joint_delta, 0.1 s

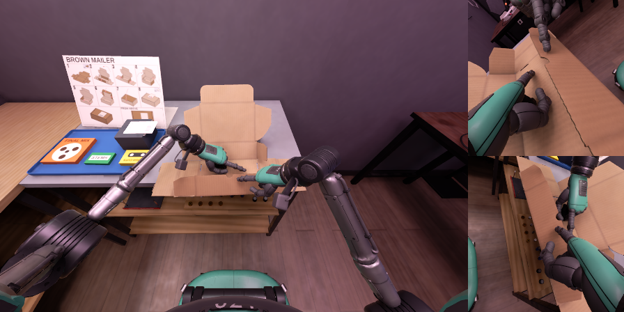R joints 10 19 -19 134 30 -100 -10, 361 -100 842, -12 -12 -99, 68 72 -17, 0, tips 38 83 86, 31 145 95, 6 36 72, -9 33 67, -19 34 62. L joints 41 25 -38 88 69 -78 -55, 492 61 783, 2 0 -100, -5 100 0, 0, tips 34 -78 84, 27 -147 93, 5 -37 74, -9 -33 67, -20 -34 62. Torso joints 235. Base. Head 0 41. Camera 140 -1 1284, 66 0 -75, 0 -100 0

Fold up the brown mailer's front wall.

R547490480466494453514500t501500500i498501499m500499500r500500501l501500500 L499498492493492499498500t498489497i500508509m502504495r500500500l500500500 B500500500
